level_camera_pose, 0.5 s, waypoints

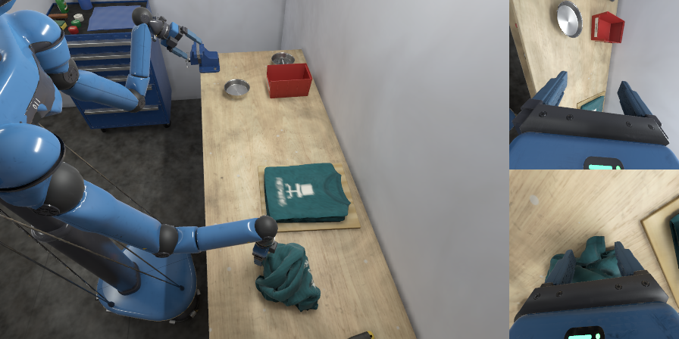R 58 1053 373, 0 100 0, 38 0 93, 73. L -257 713 1161, 71 67 21, 69 -72 -3, 94. Base. Camera 1991, 2 81 58, 100 -3 0
R515763343500600500538500593073 L436678540571567521569428497094 B500500500

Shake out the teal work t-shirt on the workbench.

R515767343
